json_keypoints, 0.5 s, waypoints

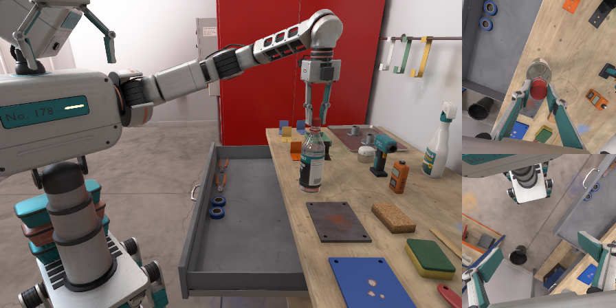R 340 44 607, 0 0 -100, 0 100 0, 144. L 591 638 410, 0 0 -100, 53 85 0, 33. Camera 1025 -132 650, -68 62 -39, 68 73 -3
{"right": {"points": [339.9, 44.2, 726.6, 339.8, -37.5, 606.5, 339.9, 126.4, 606.8]}, "left": {"points": [591.1, 638.1, 529.9, 605.4, 659.9, 409.8, 577.2, 615.2, 409.9]}}

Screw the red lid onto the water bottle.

{"right": {"points": [340.1, 44.1, 726.6, 339.9, -37.6, 606.4, 340.3, 126.3, 606.7]}, "left": {"points": [591.3, 637.5, 518.9, 596.8, 646.3, 399.0, 586.1, 629.3, 398.9]}}
